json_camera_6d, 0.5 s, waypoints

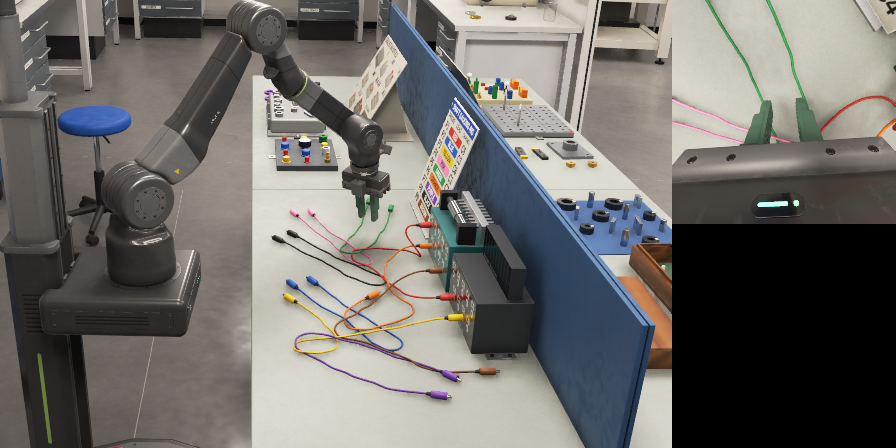R 80 -25 2148, 8 83 55, 83 25 -49, 27. Base. Camera 1786, 3 -91 -41
{"arm": {"position": [0.080, -0.025, 2.148], "rotation": [0.546, -0.498, 0.674, 0.834, 0.249, -0.492], "gripper": 0.027}, "base": [0.000, 0.000, 0.000]}

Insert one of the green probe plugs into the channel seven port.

{"arm": {"position": [0.091, -0.104, 2.334], "rotation": [0.186, -0.568, 0.802, 0.983, 0.105, -0.154], "gripper": 0.027}, "base": [0.000, 0.000, 0.000]}
